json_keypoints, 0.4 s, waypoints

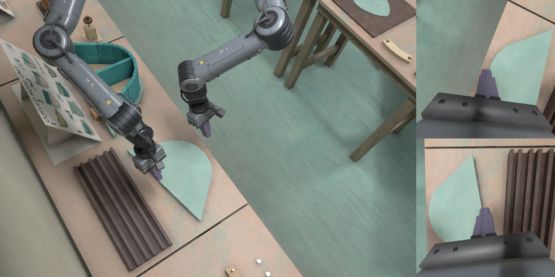R 610 -100 125, 28 24 -93, 64 -77 0, 0. L 456 88 125, 29 24 -93, 64 -77 0, 0. Base. Camera 1106 -112 1295, -47 15 -87, 13 99 10
{"right": {"points": [576.2, -128.4, 236.2, 604.1, -92.3, 124.8, 616.8, -107.7, 124.7]}, "left": {"points": [421.0, 58.9, 235.8, 461.9, 80.2, 124.6, 449.2, 95.6, 124.6]}, "base": [0.0, 0.0, 0.000]}

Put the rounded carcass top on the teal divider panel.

{"right": {"points": [575.3, -124.9, 153.7, 603.7, -88.7, 42.5, 616.4, -104.1, 42.5]}, "left": {"points": [421.3, 61.6, 153.9, 462.5, 82.5, 42.7, 449.8, 98.0, 42.7]}, "base": [-0.1, -0.1, 0.000]}
